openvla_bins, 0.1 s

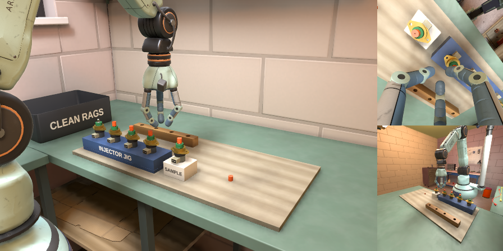R -73 -13 829, 1 95 33, -93 -12 36, 21, tips 0 -19 147, 16 10 147, -16 9 146. Base. Camera 398, -2 -94 -33

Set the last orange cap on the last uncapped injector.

144 130 120 128 130 128 38 128 128 128 128 128 128 128 128 128 128 128 128
